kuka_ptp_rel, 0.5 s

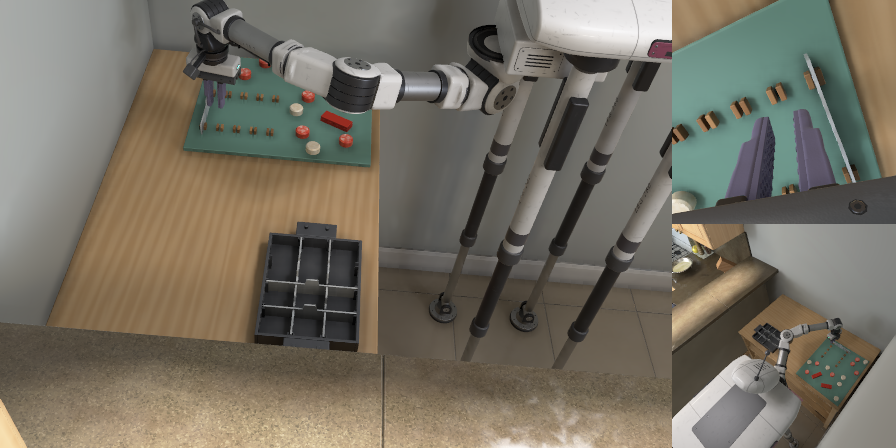R joints -35 105 96 76 74 88 -118, 844 -32 95, 0 0 -100, 98 -19 0, 16. Torso joints 597. Base. Camera 602 1287 1140, -4 -68 -74, -100 -3 8

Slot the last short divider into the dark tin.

PTP_REL {A1 9.79, A2 -1.59, A3 2.77, A4 -9.57, A5 0.81, A6 -0.26, A7 -8.62}
